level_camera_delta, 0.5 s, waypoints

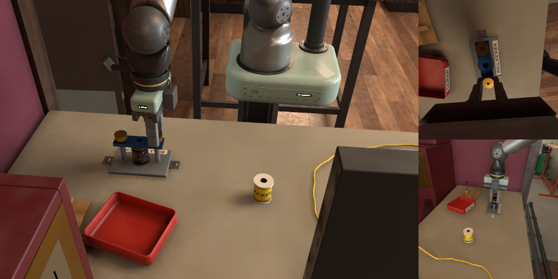R -103 523 656, 0 100 0, 16 0 99, 23. Camera 601, 0 63 78, 100 -1 0

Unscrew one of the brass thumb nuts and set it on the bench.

R500500500500404500515
